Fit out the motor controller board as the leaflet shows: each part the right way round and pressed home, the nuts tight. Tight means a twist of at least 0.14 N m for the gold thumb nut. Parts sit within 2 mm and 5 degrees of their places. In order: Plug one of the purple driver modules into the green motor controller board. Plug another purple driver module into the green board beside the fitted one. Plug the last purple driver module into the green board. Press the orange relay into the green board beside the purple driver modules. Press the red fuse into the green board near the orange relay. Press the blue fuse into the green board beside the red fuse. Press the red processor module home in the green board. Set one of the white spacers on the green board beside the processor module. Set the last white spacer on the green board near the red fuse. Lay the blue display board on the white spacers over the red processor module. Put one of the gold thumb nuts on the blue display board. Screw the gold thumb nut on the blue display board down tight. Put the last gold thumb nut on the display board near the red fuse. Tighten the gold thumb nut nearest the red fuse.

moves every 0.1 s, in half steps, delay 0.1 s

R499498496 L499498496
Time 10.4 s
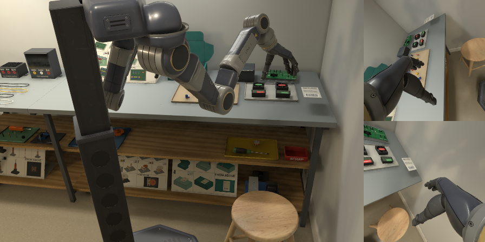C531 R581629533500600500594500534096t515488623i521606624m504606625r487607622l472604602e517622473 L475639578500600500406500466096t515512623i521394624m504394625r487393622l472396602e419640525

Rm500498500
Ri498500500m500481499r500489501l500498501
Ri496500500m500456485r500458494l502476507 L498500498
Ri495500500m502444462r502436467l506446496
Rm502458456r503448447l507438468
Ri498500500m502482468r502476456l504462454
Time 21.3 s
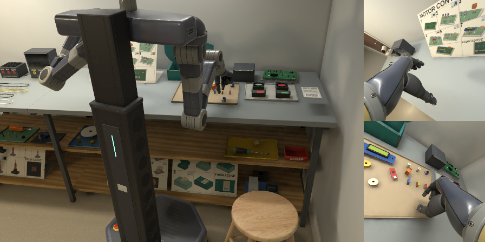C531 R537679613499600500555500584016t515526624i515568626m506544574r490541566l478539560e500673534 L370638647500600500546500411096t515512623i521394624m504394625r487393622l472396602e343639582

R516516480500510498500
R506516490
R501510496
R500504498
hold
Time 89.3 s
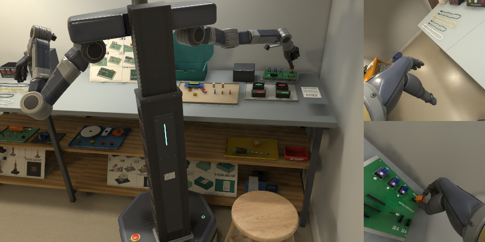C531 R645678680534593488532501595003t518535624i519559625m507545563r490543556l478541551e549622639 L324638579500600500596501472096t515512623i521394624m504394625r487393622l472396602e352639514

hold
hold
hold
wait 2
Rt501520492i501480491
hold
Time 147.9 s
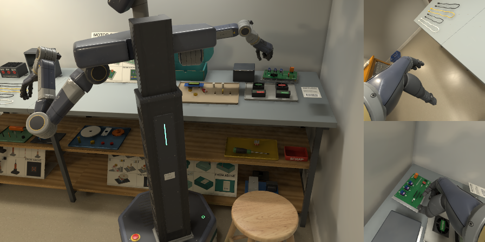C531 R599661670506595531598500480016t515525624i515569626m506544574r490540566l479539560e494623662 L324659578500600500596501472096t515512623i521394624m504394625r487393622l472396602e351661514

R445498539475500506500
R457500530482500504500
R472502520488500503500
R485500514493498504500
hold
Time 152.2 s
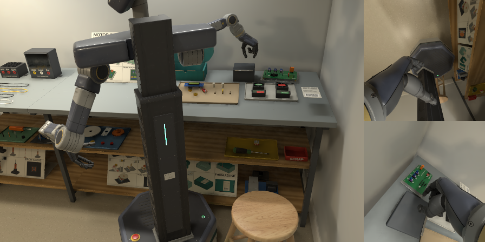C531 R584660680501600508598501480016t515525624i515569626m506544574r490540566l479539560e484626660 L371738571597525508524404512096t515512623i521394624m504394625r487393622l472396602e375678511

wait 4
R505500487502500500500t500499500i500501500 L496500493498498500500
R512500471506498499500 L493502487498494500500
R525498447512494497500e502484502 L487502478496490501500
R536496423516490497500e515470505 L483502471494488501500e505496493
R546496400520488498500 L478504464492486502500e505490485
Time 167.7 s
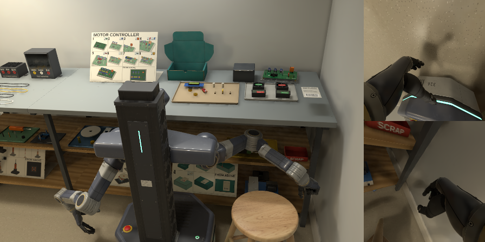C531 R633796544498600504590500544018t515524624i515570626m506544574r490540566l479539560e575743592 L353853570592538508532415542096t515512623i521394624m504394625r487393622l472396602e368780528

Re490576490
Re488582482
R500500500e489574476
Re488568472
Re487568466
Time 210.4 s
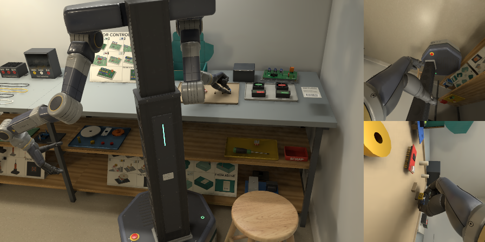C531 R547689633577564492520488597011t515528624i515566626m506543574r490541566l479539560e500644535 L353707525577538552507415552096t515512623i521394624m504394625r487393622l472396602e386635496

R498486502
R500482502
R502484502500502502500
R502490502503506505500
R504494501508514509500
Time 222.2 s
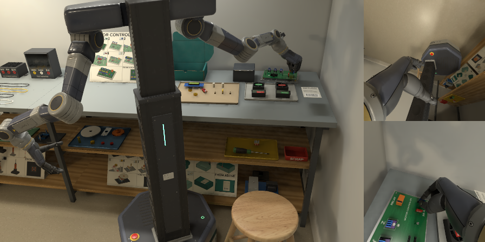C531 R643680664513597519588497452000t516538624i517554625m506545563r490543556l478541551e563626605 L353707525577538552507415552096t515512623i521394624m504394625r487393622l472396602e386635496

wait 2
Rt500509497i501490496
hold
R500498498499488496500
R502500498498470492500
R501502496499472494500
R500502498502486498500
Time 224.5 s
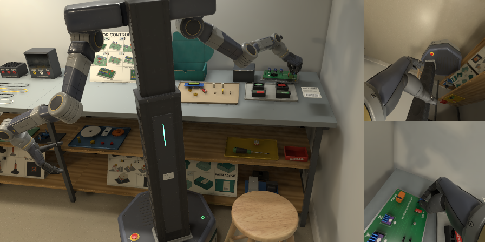C531 R644682663515596522594494466000t516538624i516554625m506545563r490543556l478541551e562631599 L353707525577538552507415552096t515512623i521394624m504394625r487393622l472396602e386635496

R500506500
hold
hold
R498510500498500498500t502518493i503482492m500500501r500500501
R498514500t504530485i506471483l500500501
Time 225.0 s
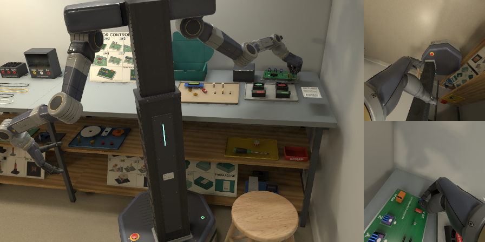C531 R644682663515596522594493466000t516538624i516553625m506545563r490543556l478541551e562631599 L353707525577538552507415552096t515512623i521394624m504394625r487393622l472396602e386635496

R498518500498500498500t505534482i507466479
R500522500i504466478r500500499l501500500
R500526498m500500499l501500499
R500528498i507467479
hold
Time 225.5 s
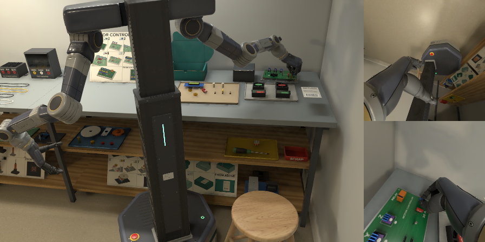C531 R644684664517596522594491466000t516540623i517553625m506545563r490543556l478541551e561631600 L353708525577538552507415552096t515512623i521394624m504394625r487393622l472396602e386635496

R500518498
R500510498
R500502498
R500500498
hold
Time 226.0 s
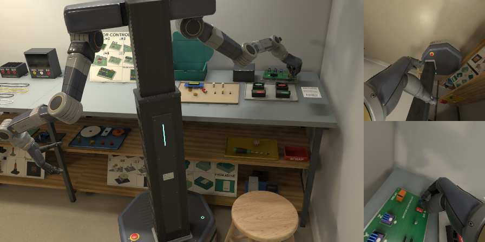C531 R643684664516596521594492466000t516540623i517553624m507545563r490543556l478541551e561631600 L353707525577538552507415552096t515512623i521394624m504394625r487393622l472396602e386635496

hold
Rt503526488i505474486
Rt501509497i502490496
Rt500499500i500501500
Rt500498500i499502500
Rt500497500i499503500
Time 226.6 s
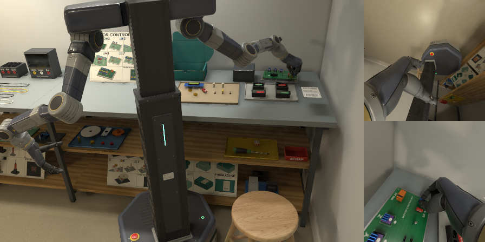C531 R643684663516596521594492466000t516538624i517554625m507545563r490543556l478541551e561631600 L353707525577538552507415552096t515512623i521394624m504394625r487393622l472396602e386635496

Rt500496500i499504500
Rt499487500i499513500m500499505r500500503l500500503
R500498500t499486500i499514500m500499504r500499504l500499503
Rt499489501m500499508r500498507l501498506
Rt499490501i499506500l500499504
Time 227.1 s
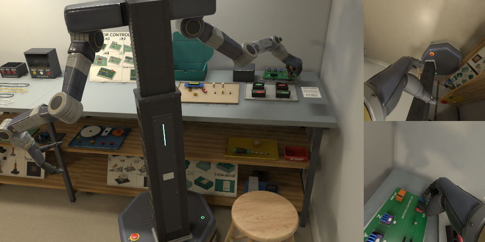C531 R644684663516597521594492466011t516529623i515566625m507544566r490542559l478541553e561631600 L353707525577538552507415552096t515512623i521394624m504394625r487393622l472396602e386635496

Rt499491501m500500506r500501503l500500503
Rt499490501m500500502r500500502l500500502
Rt499490501m500500502r500500502
R495496503t499490501r500499502
R495492503t498490501l500500501
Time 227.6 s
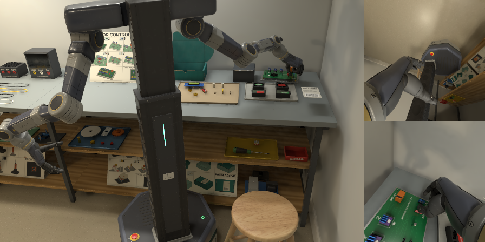C531 R644684663516596521594492466018t516525624i515572625m507543573r490541564l478540558e561631600 L353707525577538552507415552096t515512623i521394624m504394625r487393622l472396602e386635496

R495486503t498490501
R495480503t499490501r500500501
R495474503t499491501l501499501
R492468500
R476456493
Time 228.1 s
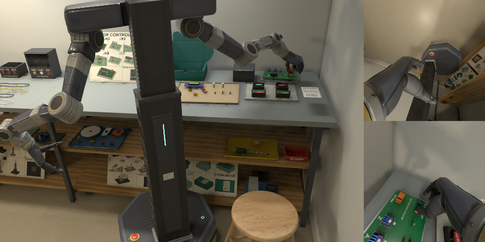C531 R644680663516597521594492466024t515519625i515572625m507543574r490541566l478539559e562630599 L353707525577538552507415552096t515512623i521394624m504394625r487393622l472396602e386635496

R459448482500496500500t501503500
R452460478498472502500t501507499
R450478478497448503500t501507499
R444490475497434503500
R437496475495430503500t500502500e469530421
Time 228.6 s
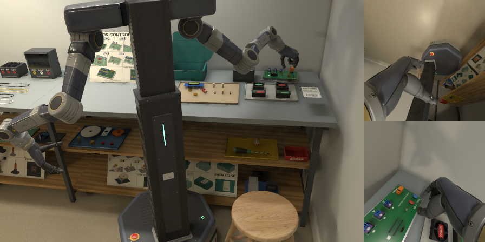C531 R633670659511597522599492486023t515520624i515572625m507543574r490540566l479539560e560634585 L353707525577538552507415552096t515512623i521394624m504394625r487393622l472396602e386635496

R429498473495430503500
R420498470495430503500
R417498467496430501500
R417500467496430501500
R418500469494430501500
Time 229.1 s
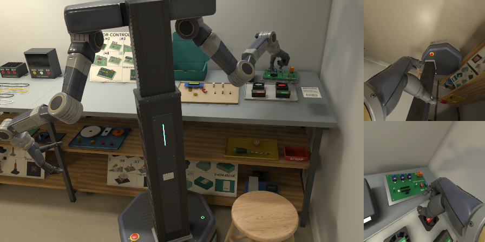C531 R613669651495598519587495549021t515522624i515572625m507543574r490540566l479539560e551640564 L353707525577538552507415552096t515512623i521394624m504394625r487393622l472396602e386635496

R418500469494432501500e477498460
R416500471494432499500e478500466
R414500474496430499500e485496470
R417500475496430499500e493492477
R418500479496430499500e499490486
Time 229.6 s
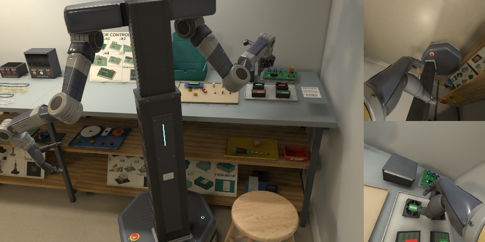C531 R589669643488599508539498592021t515522624i515572625m507543574r490540566l479539560e545640553 L353707525577538552507415552096t515512623i521394624m504394625r487393622l472396602e386635496

R417500487497428497500
R419500493497428497500
R418502497499430496500
R419502503500430498500
R420500507502428498500
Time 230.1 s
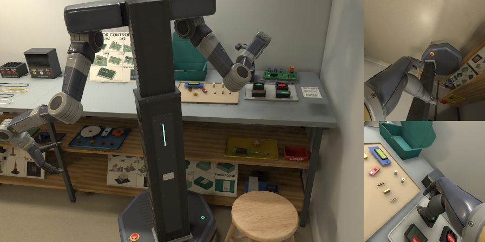C531 R567669639491600498474499596021t515522624i515572625m507543574r490540566l479539560e546638551 L353707525577538552507415552096t515512623i521394624m504394625r487393622l472396602e386635496

R422500509502428498500
R422500511502430498500
R422500511503432497500
R421500511503430497500
R422500511504430499500
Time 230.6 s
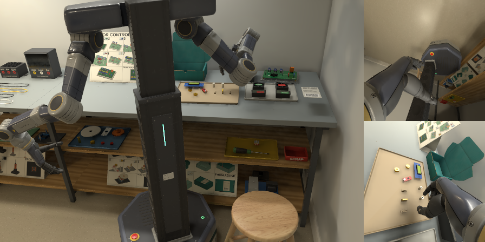C531 R545669641497600496419500559021t515522624i515572625m507543574r490540566l479539560e554635559 L353707525577538552507415552096t515512623i521394624m504394625r487393622l472396602e386635496

R426502510504430499500
R430502509504430499500
R442506506504430501500
R452512506504434501500
R452528506502454502500
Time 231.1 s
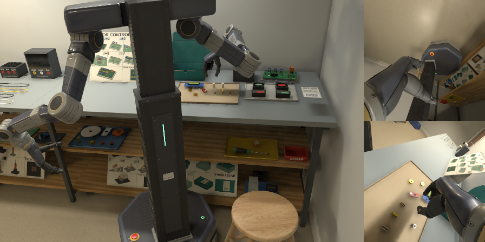C531 R526670643500600499400500494021t515522624i515572625m507543574r490540566l479539560e562632576 L353707525577538552507415552096t515512623i521394624m504394625r487393622l472396602e386635496

R452544506500476502500
R466552503
R484552501
R496540499
R500524500502500500500
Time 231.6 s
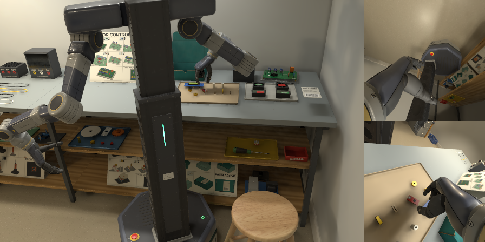C531 R516682645499600499404499471021t515522624i515572625m507543574r490540566l479539560e560635584 L353707525577538552507415552096t515512623i521394624m504394625r487393622l472396602e386635496

R502510500
hold
R500500500
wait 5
R502500500
hold
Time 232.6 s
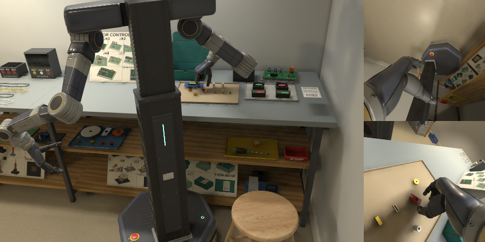C531 R516685645499600500404500471021t515522624i515572625m507543574r490540566l479539560e559636583 L353707525577538552507415552096t515512623i521394624m504394625r487393622l472396602e386635496

hold
R500500500
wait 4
R500500500
hold
hold
R500510500500498500500t500505500i500496501
R498520498500496498500
R498522498i500495500
R500518500t500504499i501495499r500500499
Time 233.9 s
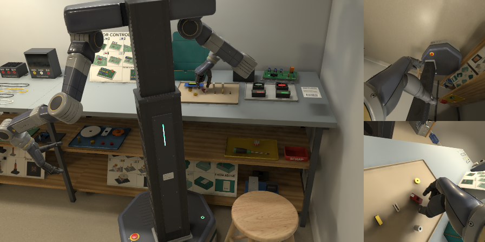C531 R516687645500600500405500470017t515525624i515570626m507543574r490540566l479539560e559637584 L353707525577538552507415552096t515512623i521394624m504394625r487393622l472396602e386635496

R502510500t500501500i500498500r500499500
R500504500
R500502500
hold
Rr500501500
Ri500502500
Rt500504500i500496500
Rt500505500i500495500
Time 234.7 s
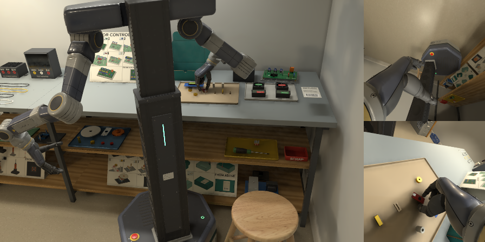C531 R516690645500600500405500469013t515527624i515566625m507543574r490540566l479539560e558638584 L353707525577538552507415552096t515512623i521394624m504394625r487393622l472396602e386635496

Rt500505500
R502502500500500500500t500505500i501493500
Rt500504500i501493500
Rt500502499i501496499
R502504502t500506498i501492497m500500499r500500498l500501498
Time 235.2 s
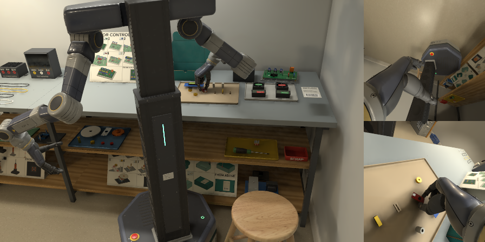C531 R515689645500600500405500469006t515532625i515562627m507543574r490540566l479539560e558638584 L353707525577538552507415552096t515512623i521394624m504394625r487393622l472396602e386635496

Rt501511496i502488495m500500497r500500497l501500497
Rt501512496l501500497
Rt501513496i502488496m500500497r500500497l501500497
Rt501512497m500500497r500500497
R502496500m500500497l500500498
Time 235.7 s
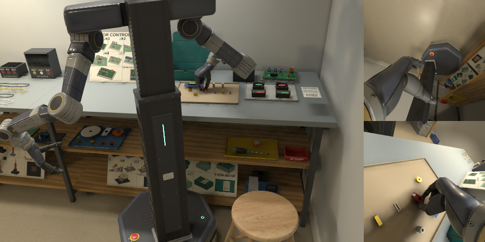C531 R516690645500600500405500469005t515533624i516560625m507543571r490540563l479539557e558638584 L353707525577538552507415552096t515512623i521394624m504394625r487393622l472396602e386635496

R502488500m500500497r500500497l500500498
R500478500
R500470500m500500497r500501497l500501498
R502450500
R506428499
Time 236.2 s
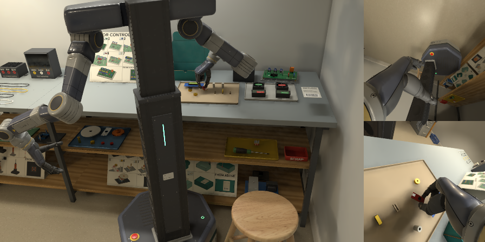C531 R516685645500600500405500469005t515533624i516560625m507544567r490540559l479540554e559636584 L353707525577538552507415552096t515512623i521394624m504394625r487393622l472396602e386635496

R523412493i502489497m500501498r500501498l500501498
R543406489498504500500
R554428486498528500500
R560456485500552500500m500501499r499501499l500501499
R570476483500562500500
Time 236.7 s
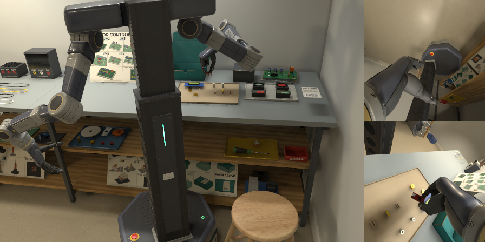C531 R524664643500600500402500478005t515533624i516561626m507545564r490542557l478541551e564629581 L353707525577538552507415552096t515512623i521394624m504394625r487393622l472396602e386635496

R580486483500564500500
R588494483500564500500
R592500482500564500500
R594502490500562500500
R596500498500560500500e477516478
